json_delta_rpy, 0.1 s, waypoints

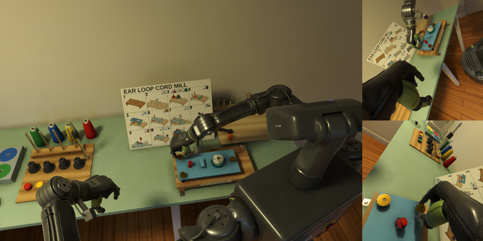R 472 103 858, 0 0 -100, 62 78 0, 9, tips 14 30 124, 16 63 126, 7 44 63, -10 41 57, -21 41 52. L 332 432 995, -1 -1 -100, -40 92 0, 25, tips 15 -19 125, 15 -74 125, 7 -44 74, -10 -41 66, -21 -39 60. Base. Camera -145 405 1770, 63 -32 -71, -48 -88 -3

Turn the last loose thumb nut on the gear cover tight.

{"right": {"position": {"x": -0.8, "y": -0.4, "z": 0.1}, "rotation": {"roll": 0.1, "pitch": -0.3, "yaw": -45.4}, "grip": 0.00, "thumb": {"thumb_x": 3.0, "thumb_y": 14.0, "thumb_z": -4.4}, "index": {"index_x": 2.5, "index_y": -18.4, "index_z": -6.2}, "middle": {"middle_x": 0.0, "middle_y": 0.2, "middle_z": -0.4}, "ring": {"ring_x": -0.4, "ring_y": 0.3, "ring_z": -0.3}, "little": {"little_x": 0.0, "little_y": 1.0, "little_z": -1.0}}, "left": {"position": {"x": -0.3, "y": -0.6, "z": 1.0}, "rotation": {"roll": -0.1, "pitch": 0.2, "yaw": 0.2}, "thumb": {"thumb_x": 0.3, "thumb_y": -0.4, "thumb_z": -0.3}, "index": {"index_x": 0.0, "index_y": -0.1, "index_z": 0.0}, "middle": {"middle_x": 0.0, "middle_y": 0.0, "middle_z": 0.1}, "ring": {"ring_x": -0.1, "ring_y": 0.1, "ring_z": -0.8}, "little": {"little_x": -0.5, "little_y": 0.1, "little_z": -0.4}}, "base": {"forward": 0.2, "left": 0.1, "turn_left": 0.0}}
